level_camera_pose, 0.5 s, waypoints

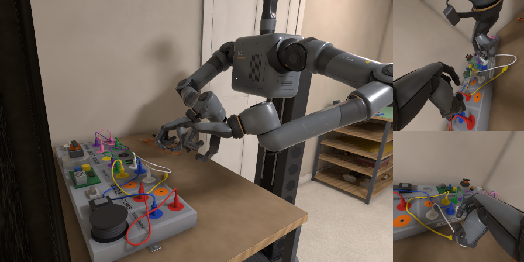R -89 300 770, -17 93 -33, -98 -13 15, 5, tips 17 31 108, 25 61 109, 6 44 75, -13 40 67. L -6 255 622, -49 86 -12, 85 45 -28, 9, tips 17 -29 108, 26 -64 109, 6 -44 75, -13 -40 67. Base. Camera 408, 1 28 96, 100 -4 0
R478575443483593467402487515005t500500500i500500500m500500500r500500500 L499564406451586488585545472009t500500500i500500500m500500500r500500500 B500500500

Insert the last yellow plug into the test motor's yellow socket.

R480587435490589455409511540005r500499500 L508566399460592496591539487009t501500499m500500501
